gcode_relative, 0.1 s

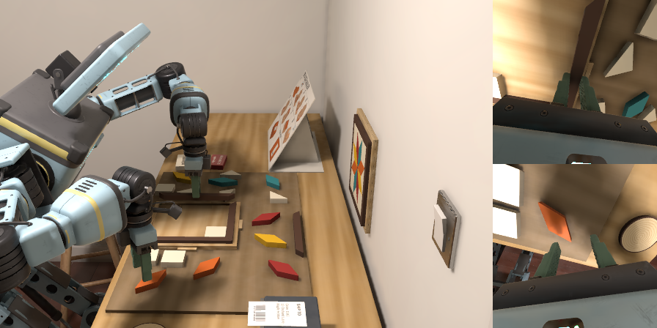R 369 -343 899, 0 0 -100, 47 -88 0, 52. L 461 83 886, 0 0 -100, 4 100 0, 18. Base. Camera 594 -1408 1600, 1 92 -39, 100 -1 -1

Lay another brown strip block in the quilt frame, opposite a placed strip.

T2 G91 G1 X0.2 Y-0.3 Z-1.2 A0.0 B0.0 C0.0 S8.5
